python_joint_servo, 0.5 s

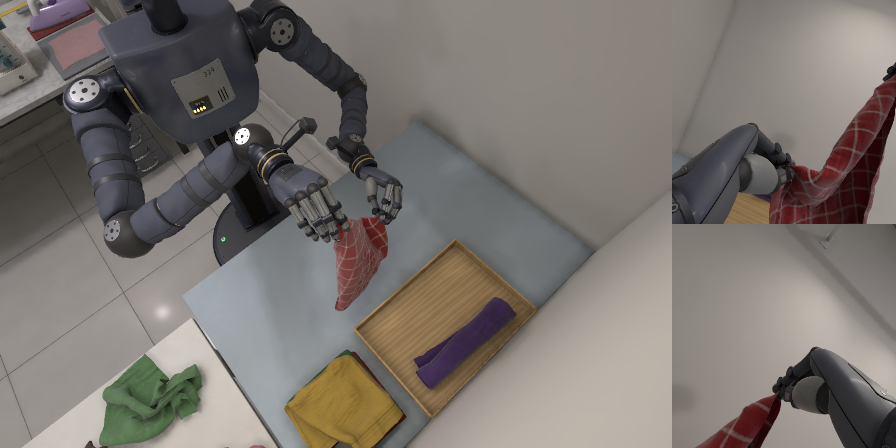R joints 79 13 -66 101 -3 -78 66, 657 40 1262, 81 8 -58, 58 9 81, 0, tips 13 50 123, 23 53 126, 1 51 127, -13 47 122, -27 49 109. L joints 8 35 -23 119 -32 -32 119, 589 183 1046, 76 -58 -28, -63 -59 -50, 0, tips 15 -43 124, 22 -53 126, 4 -49 125, -13 -46 122, -28 -49 109. Torso joints 727. Base. Camera 936 -92 1835, -44 20 -88, 54 84 -8
right.servo_j([1.382, 0.232, -1.154, 1.761, -0.053, -1.356, 1.147])
right.gripper.move(0.000)
right.move_thumb(0.013, 0.050, 0.123)
right.move_index(0.023, 0.053, 0.126)
right.move_middle(0.001, 0.051, 0.127)
right.move_ring(-0.013, 0.047, 0.122)
right.move_little(-0.027, 0.049, 0.109)
left.servo_j([0.134, 0.619, -0.406, 2.071, -0.565, -0.550, 2.085])
left.gripper.move(0.000)
left.move_thumb(0.015, -0.043, 0.124)
left.move_index(0.022, -0.053, 0.126)
left.move_middle(0.004, -0.049, 0.125)
left.move_ring(-0.013, -0.046, 0.122)
left.move_little(-0.028, -0.049, 0.109)
torso.move(0.727)
base.move(0.000, 0.000, 0.000)

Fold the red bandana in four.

right.servo_j([1.293, 0.419, -1.112, 1.913, 0.061, -1.217, 1.109])
right.move_thumb(0.020, 0.083, 0.104)
right.move_index(0.018, 0.028, 0.114)
right.move_middle(0.005, 0.038, 0.120)
left.servo_j([0.273, 0.965, -0.488, 2.145, -0.334, -0.562, 1.901])
left.move_thumb(0.020, -0.078, 0.104)
left.move_index(0.018, -0.029, 0.115)
left.move_middle(0.005, -0.038, 0.119)
left.move_ring(-0.013, -0.047, 0.122)
